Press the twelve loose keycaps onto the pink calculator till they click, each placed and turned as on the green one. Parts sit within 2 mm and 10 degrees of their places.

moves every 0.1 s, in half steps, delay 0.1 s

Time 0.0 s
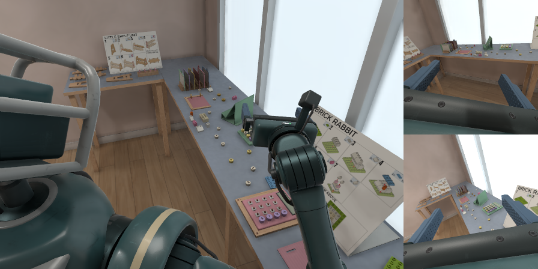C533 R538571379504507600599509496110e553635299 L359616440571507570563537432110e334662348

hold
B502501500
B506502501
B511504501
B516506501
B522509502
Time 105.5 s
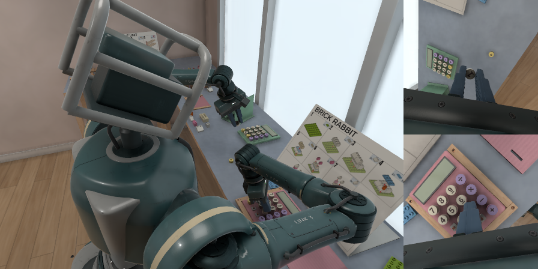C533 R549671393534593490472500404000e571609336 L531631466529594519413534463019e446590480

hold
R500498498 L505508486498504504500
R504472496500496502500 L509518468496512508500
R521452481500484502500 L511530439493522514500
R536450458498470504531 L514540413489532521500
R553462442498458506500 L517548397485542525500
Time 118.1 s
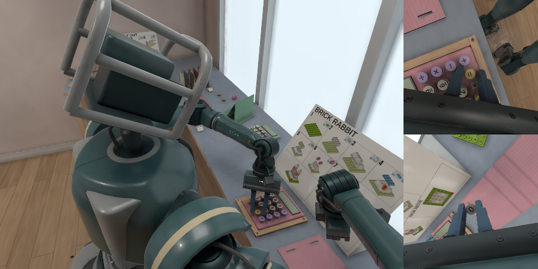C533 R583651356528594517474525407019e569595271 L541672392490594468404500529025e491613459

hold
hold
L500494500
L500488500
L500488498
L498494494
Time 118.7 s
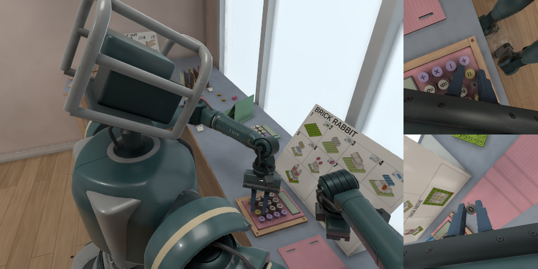C533 R583651356528594517474525407019e569595271 L541670392490594468404500529025e491612459

hold
hold
L500500500500500500476
hold
hold
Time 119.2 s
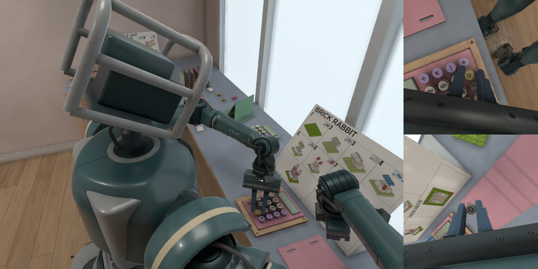C533 R583651356528594517474525407019e569595271 L541670391490594468404500529012e491612459

hold
hold
hold
hold
L500506500
L500514500
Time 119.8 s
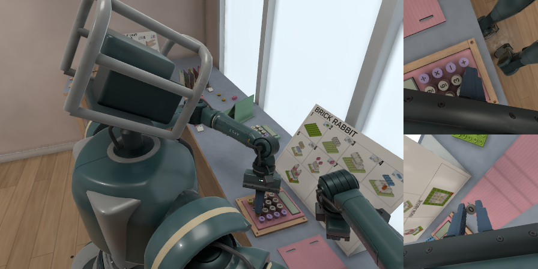C533 R583651356528594517474525407019e569595271 L541670391490594468404500529000e491612459

L500516500
L498518502
L498522502
L496526502
L496526502
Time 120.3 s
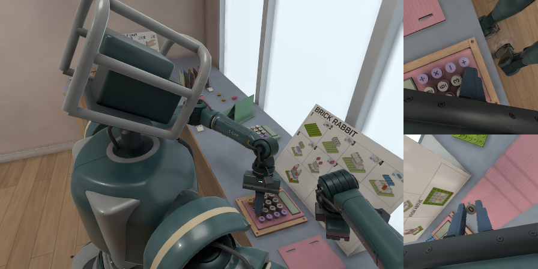C533 R583651356529594517474525407019e569595271 L541671391491594467404501529000e491613459

hold
hold
L498496502e504486500
L500466506504498500500e502472504
L503436526508494496500e491460516
R496500502 L504426554514490491531e477446529
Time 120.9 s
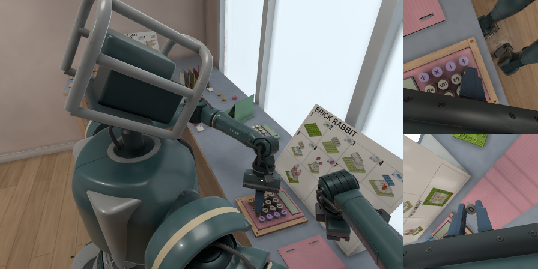C533 R583651356528594517474525407019e569595271 L541666392491595469404500528000e490608461

R489504513498500498500 L505428574519488487500
R475506525496502498500 L506430584521486485500
R456510544492502496500 L506430590521484485500
R441512563488502495500 L506432592521482485500
R431514573484502493500 L506432592521482483500
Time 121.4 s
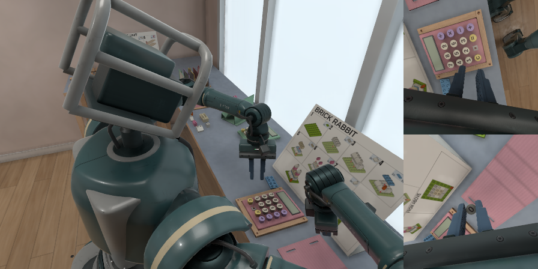C533 R576653363531594513474522406019e575594286 L542646414507599487402509515030e479593470

R425516575484504491500 L506430590521482481500
R423516575484504491500e509498656 L506430590519482481500
R425516575484502493500e493498650 L506432588519484481500
R425516575484502493500 L506436584517486483500
R425518573484502493500 L503442574513488485500
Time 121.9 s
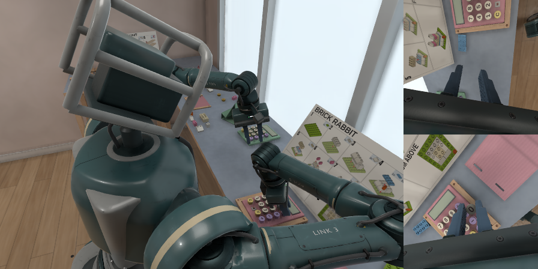C533 R555657383539592497472509404019e575595328 L543627439525597509403525502031e466584475

R433528569486502493500 L502458552508492490500
R443540559490502492500e450502602 L501478530504496496500
R466540536494502496500e465494564 L503490512502498498500
R487530513498500498500
R496518502
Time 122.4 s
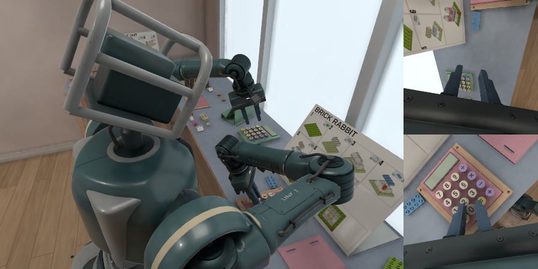C533 R540666397545588486470500405019e564597351 L543618449530594515405531498031e462582476

L500502500
hold
hold
hold
hold
R500510498
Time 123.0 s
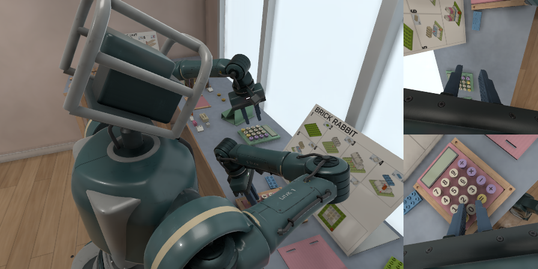C533 R540667398545588486470500405019e564598351 L543618449530594515405531498031e462582476

R500520498498498500500
R500520498
R500516500
R500510500
R500504500502500500510
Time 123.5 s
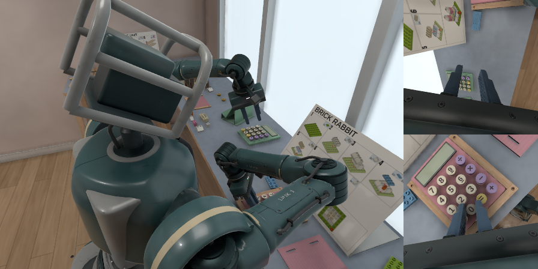C533 R540671397545588486471499404019e564600351 L543618449530594515405531498031e462582476

R502502500502500500506
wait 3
R500500500
hold
hold
R500494500
R500488500
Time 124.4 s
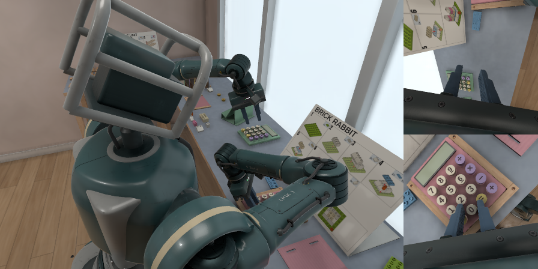C533 R540671397545588487471500404025e564600351 L543618449530594515405531498031e462582476

R502488500
R502492500
hold
hold
R500500498498500500475
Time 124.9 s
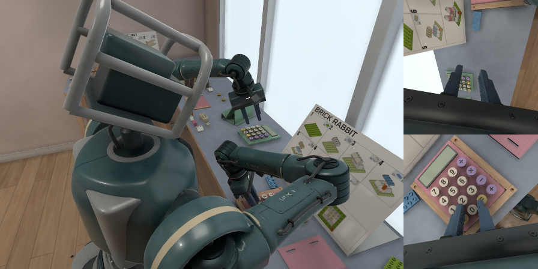C533 R540669397545588487471500404025e564599351 L543618449530594515405531498031e462582476

hold
R500500500500500500500
hold
hold
hold
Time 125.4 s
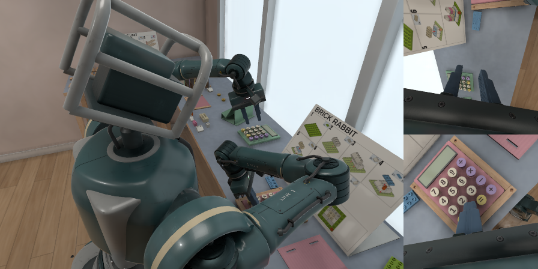C533 R540669397545588486471500404000e564599351 L543618449530594515405531498031e462582476

R500502500
R500508500
R500512500
R500514500
R502518498
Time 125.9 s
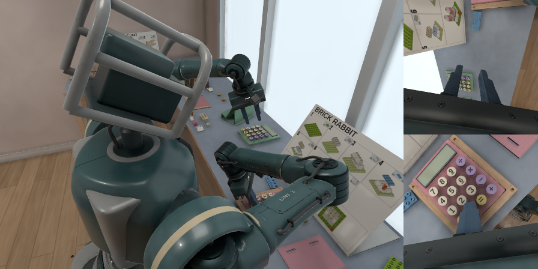C533 R540670397545588486471500404000e564599351 L543618449530594515405531498031e462582476

R502522496
R502526496
hold
hold
R502496498498498504500
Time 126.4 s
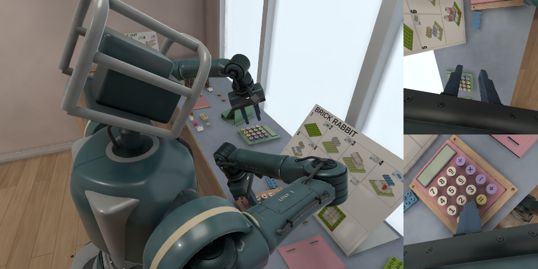C533 R540670397546588487471501404000e564600351 L543618449530594515405531498031e462582476

R500466500498490506500
R502434502498470510500
R500420500495450516540 L500498498502500500539
R506418494495432520540
R511418485497420520540
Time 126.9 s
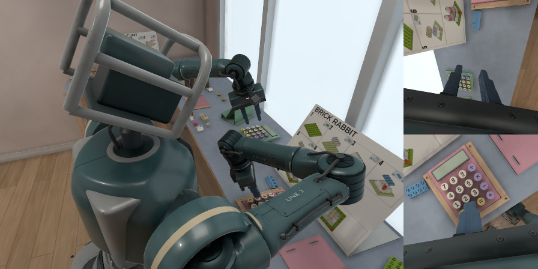C533 R541654397537593499507495400007e569589341 L543618449530594516405531498042e462582476

R521422473499416514540 L500500500
R526432463500416510540
R532450457502424506540
R534466454504436502536e513496381
R526480463504458500500
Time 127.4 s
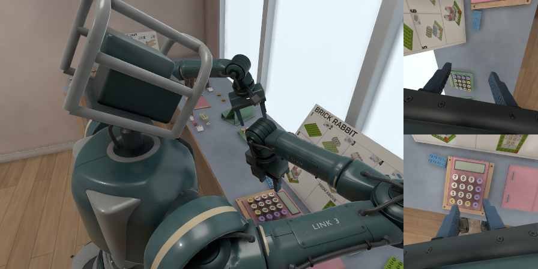C533 R549637385521595523575500433057e576584310 L543619449530594516405531498070e462582476

R515490477502476498500
R508498490500488500500
hold
L500500500
hold
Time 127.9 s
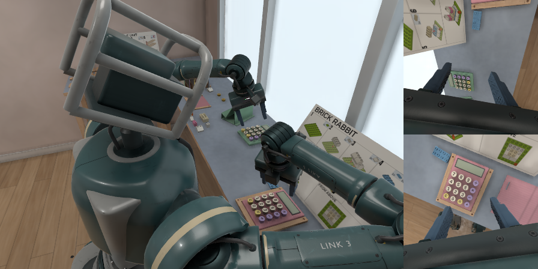C533 R551636383519595526580501440070e577584303 L543618449530594516405531498070e462582476

hold
R500500500
hold
hold
hold
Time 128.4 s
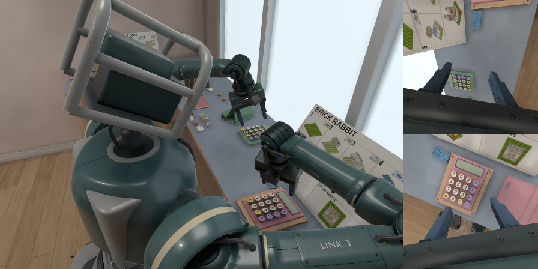C533 R551636383519595525580500439070e577584303 L543618449530594516405531498070e462582476

hold
hold
hold
hold
hold
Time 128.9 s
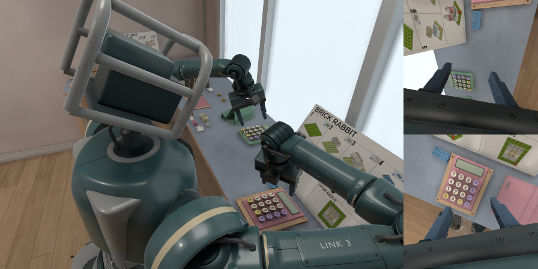C533 R551636383519595525580500439070e577584303 L543618449530594516405531498070e462582476

done
